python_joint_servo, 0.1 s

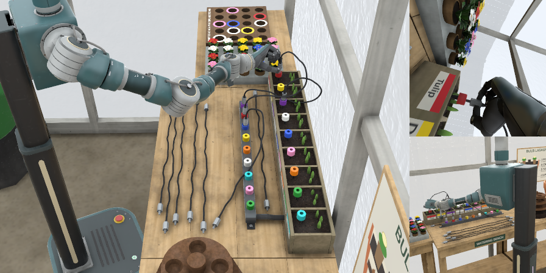R joints 55 11 -69 52 -37 -33 28, 814 -44 146, 81 -50 -31, 57 80 18, 4, tips 18 33 107, 19 58 108, 7 46 63, -10 43 55, -22 42 50. Torso joints 763. Base. Camera -40 -1353 1192, 28 69 -67, 92 -40 -3
arm.servo_j([0.967, 0.199, -1.213, 0.912, -0.649, -0.572, 0.494])
arm.gripper.move(0.004)
arm.move_thumb(0.018, 0.033, 0.107)
arm.move_index(0.019, 0.058, 0.108)
arm.move_middle(0.007, 0.046, 0.063)
arm.move_ring(-0.010, 0.043, 0.055)
arm.move_little(-0.022, 0.042, 0.050)
torso.move(0.763)
base.move(0.000, 0.000, 0.000)

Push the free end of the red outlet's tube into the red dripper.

arm.servo_j([0.963, 0.192, -1.211, 0.898, -0.668, -0.566, 0.510])
arm.gripper.move(0.000)
arm.move_thumb(0.018, 0.041, 0.102)
arm.move_index(0.020, 0.048, 0.102)
arm.move_ring(-0.010, 0.044, 0.055)
